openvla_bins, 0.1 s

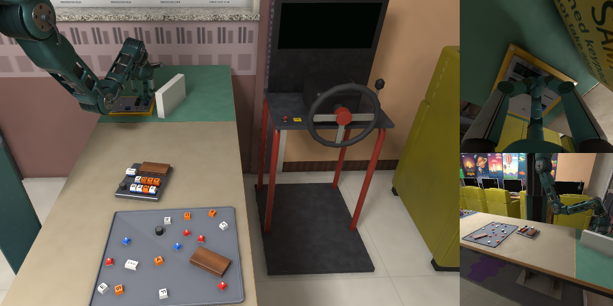R -353 -236 1438, -1 81 59, 5 59 -80, 0, tips 0 -8 153, 8 5 153, -6 4 153. Base. Camera 1495, 1 -81 -58

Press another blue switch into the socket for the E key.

128 123 125 128 128 128 0 128 128 128 128 128 128 128 128 128 128 128 128
